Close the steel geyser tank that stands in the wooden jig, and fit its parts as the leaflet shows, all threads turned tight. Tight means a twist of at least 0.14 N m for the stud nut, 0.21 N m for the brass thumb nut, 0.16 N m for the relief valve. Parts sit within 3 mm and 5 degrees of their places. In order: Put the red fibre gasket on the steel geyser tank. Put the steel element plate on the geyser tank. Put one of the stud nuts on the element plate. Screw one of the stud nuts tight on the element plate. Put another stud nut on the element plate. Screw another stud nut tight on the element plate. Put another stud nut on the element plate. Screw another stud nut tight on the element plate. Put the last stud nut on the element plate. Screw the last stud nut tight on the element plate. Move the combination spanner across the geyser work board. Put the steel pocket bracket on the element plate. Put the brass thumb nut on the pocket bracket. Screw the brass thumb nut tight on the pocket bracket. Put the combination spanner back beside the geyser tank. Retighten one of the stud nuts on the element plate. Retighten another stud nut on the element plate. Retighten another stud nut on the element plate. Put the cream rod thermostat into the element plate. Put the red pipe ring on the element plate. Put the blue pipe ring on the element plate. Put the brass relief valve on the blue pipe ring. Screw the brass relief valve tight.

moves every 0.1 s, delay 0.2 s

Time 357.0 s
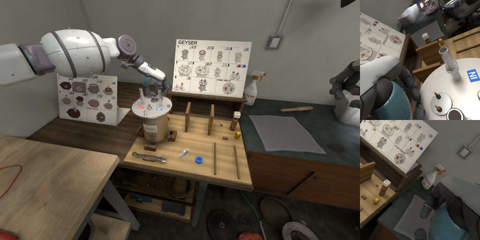C540 R619553331500600500498500600011t524536633i526580636m509554593e670529206 L472590405499600500402499481004t525460633i527427635m509445588e376529317 E511540

hold
Lt498495498i501505498
Lt498494498i502505498
Lt497494498i502506498
Lt497494498i503506498
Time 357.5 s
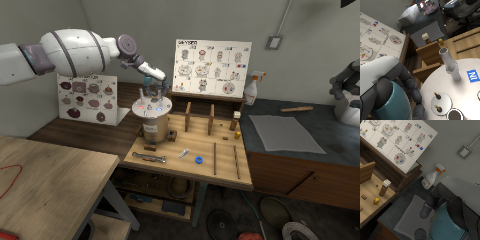C540 R619553331500600500498500600011t524536633i526580636m509554593e670529206 L472589405499600500402499481000t524457634i528430636m509445588e376529317 E511540

Lt497493498
Li502506497
Lt498493498
Lt496500500i502500500
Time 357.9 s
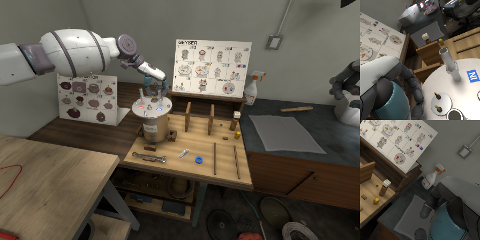C540 R619553331500600500498500600011t524536633i526580636m509554593e670529206 L472589405499600500402499481000t521457634i531431636m509445588e376529317 E511540

Lt495503500i503497500
Lt496504500i502496500
Lt500505500i499495500
Lt505504500i495496500
